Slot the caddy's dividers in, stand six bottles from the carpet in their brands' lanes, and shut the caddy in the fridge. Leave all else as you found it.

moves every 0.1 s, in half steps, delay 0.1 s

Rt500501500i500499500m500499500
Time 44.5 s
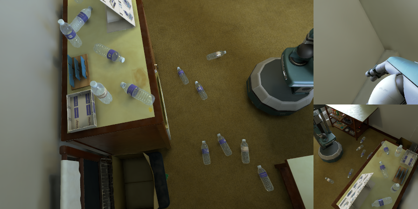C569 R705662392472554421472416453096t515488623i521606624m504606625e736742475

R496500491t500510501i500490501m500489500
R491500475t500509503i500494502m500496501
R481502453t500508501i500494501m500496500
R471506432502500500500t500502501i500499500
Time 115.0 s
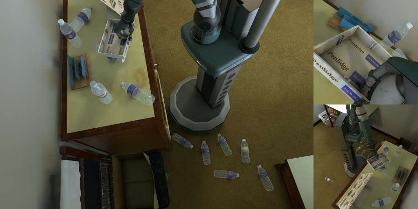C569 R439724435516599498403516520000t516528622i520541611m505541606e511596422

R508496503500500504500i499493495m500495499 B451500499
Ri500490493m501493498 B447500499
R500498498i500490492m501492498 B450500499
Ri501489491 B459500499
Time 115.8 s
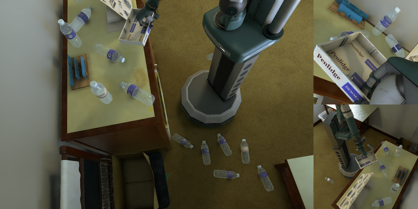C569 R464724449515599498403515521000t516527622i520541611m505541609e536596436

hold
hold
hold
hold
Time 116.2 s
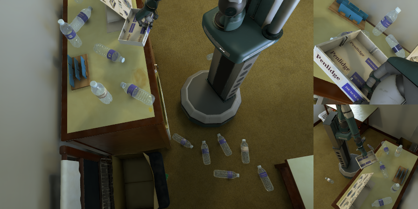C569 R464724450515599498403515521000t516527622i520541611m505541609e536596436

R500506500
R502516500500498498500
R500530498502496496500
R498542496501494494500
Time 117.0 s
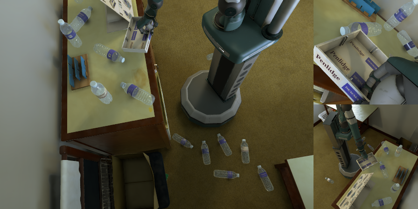C569 R465740449523597500404523514000t516527622i520541611m505541609e521604439

R500556496501490492500
R500550496501490490500
R500542500501490490500
R500536504501488488500
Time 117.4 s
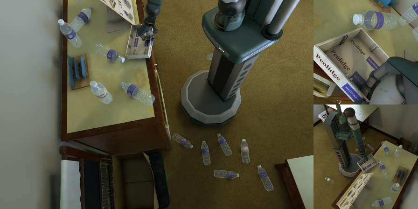C569 R465751448531595503405531507000t516527622i520540610m505540609e511611441

R499528506501486484500
R499524506501486484500
R500522506501486486500
R500520506501486486500i499494497m500497496
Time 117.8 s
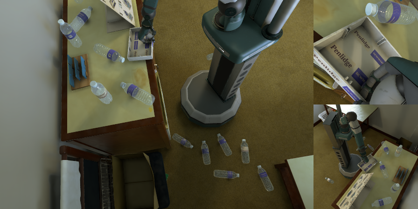C569 R465757450541591508409541498000t517527622i520540609m505539607e505617442

R500514506501490490500i499492498m501497495
R500510506499494492500i498493499m501496493
R502506506m501495493
R502504504i498493499
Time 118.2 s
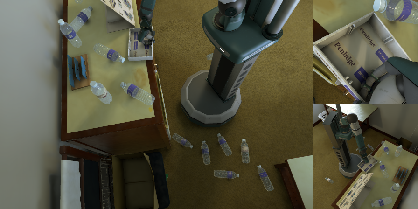C569 R465759450544589510411545494000t517527621i521542611m506537602e503619443

Ri499492498m500497500
hold
R502504504t499508498i498489491m499502506
Rt497484502i500488490m499503506
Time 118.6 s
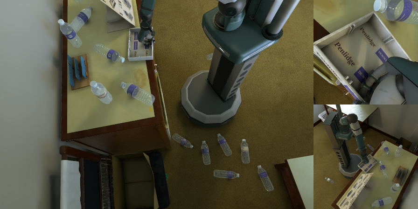C569 R465759450544589510411545493000t518528621i520543614m506536601e503619443

Rt494480503m499504507
Rt493480502i501489489m500503504
Rt495490501i500492491m501500501
R502502500500500498500t501502499i499495494m501500499
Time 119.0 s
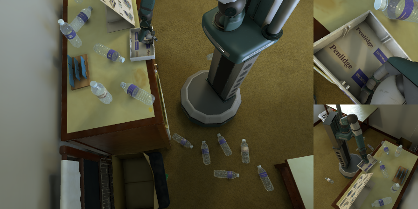C569 R465759451545589510411546493012t511507624i521530602m505538607e503619443

Rt504507499i498500501m501499498
Rt505507499i499508509m501499497
Ri500511511
Rt502503499m500500499
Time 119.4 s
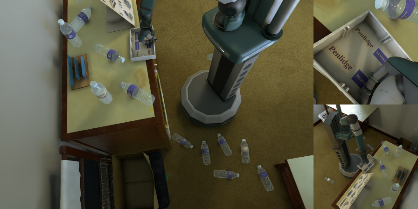C569 R465759451546588510412547493007t515513623i519535607m506537604e503619443

Rt501504499i501502501m499500501
Rt500506499i500498498
Rt499507498
Rt499507498
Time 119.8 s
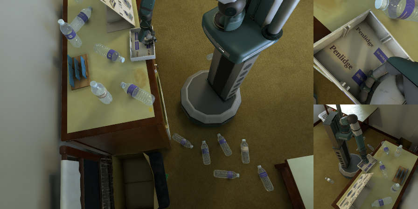C569 R465759451546588510412547493003t516518622i519536608m505537605e503619443

Rt498504498i501499499
R500496500t498499500i500498498
R498480500t498495502i500497498
R496462500t498492503i501496497
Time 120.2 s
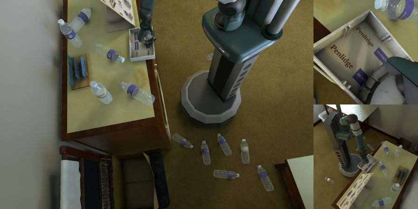C569 R465758451546588510412547493002t514519621i519535607m505537605e504618443

R496454500t500492503i501498499
R496458500t501495502i500501501
R498476500t502497501
R498492500t502498500
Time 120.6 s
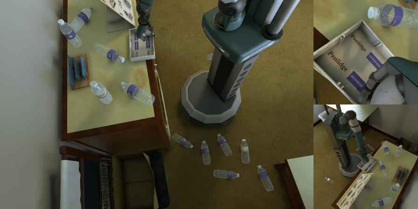C569 R464749451546588510412546493009t514511624i520534607m505537605e509613442

hold
R500500500
R498498498t500516501i501523516m499520517
R486494497500498504500t500516500i502531518m499528520
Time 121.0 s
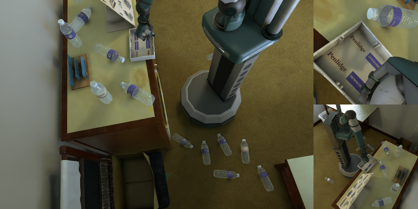C569 R464749451546588510412547493012t515512624i520538611m505540609e509613442

R469490493501498508500t500515500
R443480487503496514500t500508500
R418472483504494520500t500504500m500504502
R402468478502494524500
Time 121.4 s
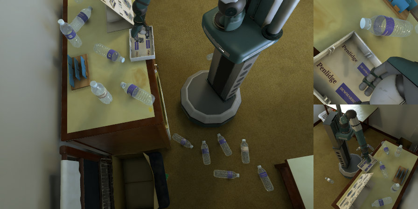C569 R452745448537592512408538491022t515527625i521565625m504565625e508613439

R394466475502496526500
R389466471502494526500
R389468469502494526500
R389472465500494524500
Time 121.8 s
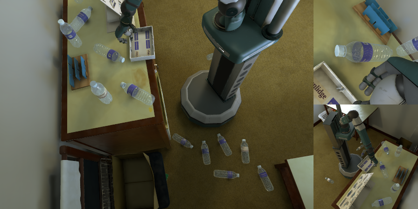C569 R427738443518597515403520488022t515528624i521566625m504565626e505616436

R389476463500496524500
R386480459500494524500
R388484457500494522500
R388488453500494520500
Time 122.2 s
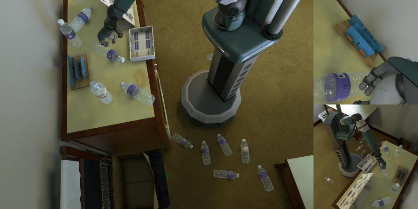C569 R402734434502599515402505483022t515528624i521566625m504565626e497624432

R390494453500494520500
R398496454500494518500
R412498459499494516500
R435500467499496512500
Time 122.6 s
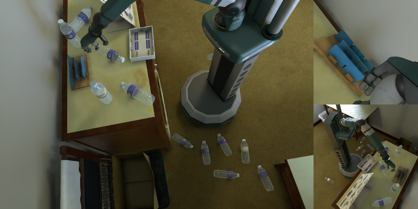C569 R380732425490598514403493479022t515528624i521566625m504565626e489638428

R458500479499498508500
R479500490500498506500
hold
hold
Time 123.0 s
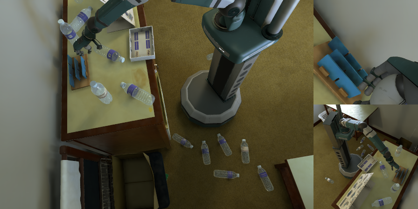C569 R374732422486598514403489478022t515528624i521566625m504565626e487643427

hold
B504500500
B515500500
B531500500
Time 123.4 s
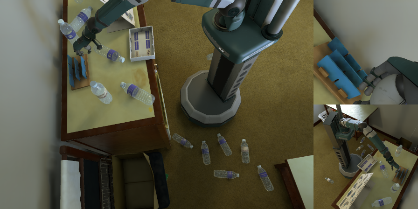C569 R372732421485598514403488478022t515528624i521566625m504565626e485642426

B544500500
B551500500
B552500500
B548500500
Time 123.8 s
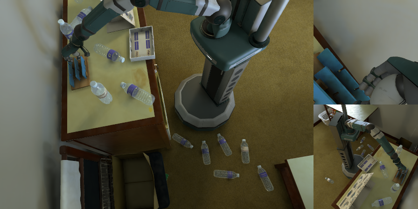C569 R353732411485598514403489478022t515528624i521566625m504565626e466642416

B538500500
B523500500
hold
hold
